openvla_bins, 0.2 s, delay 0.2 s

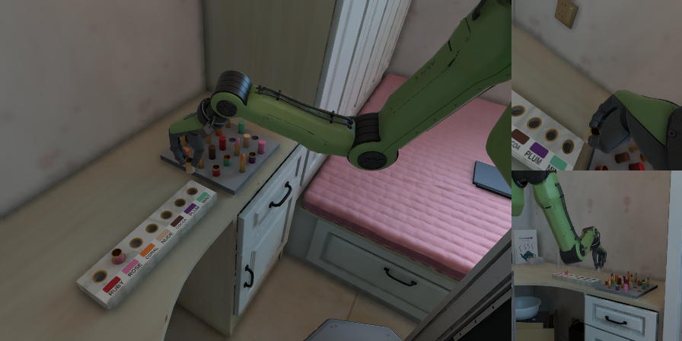R -155 -26 750, -6 74 67, -87 -36 32, 12, tips 15 32 124, 24 59 126, 7 60 125, -10 42 56. Camera 601, 6 -74 -67

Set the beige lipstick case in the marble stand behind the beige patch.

112 154 103 130 107 108 0 128 128 128 128 128 128 128 128 128 128 128 128
